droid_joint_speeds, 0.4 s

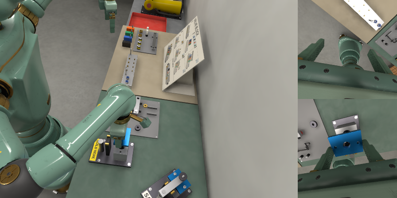R joints 115 60 -95 106 -121 118 20, 482 -313 1026, 1 0 -100, -24 -97 0, 71. L joints 137 46 -103 100 161 -124 106, 466 240 1146, 0 0 -100, 17 -98 0, 110. Torso joints 275. Base. Camera 447 -652 1653, 20 61 -76, 98 -16 13

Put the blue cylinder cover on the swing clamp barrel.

[-0.18, 0.04, 0.01, 0.04, -0.01, -0.18, 0.10, 0.44, 0.00, 0.00, 0.00, 0.00, 0.00, 0.00, 0.00, 0.00, 0.000, 0.000, 0.000, 0.000]
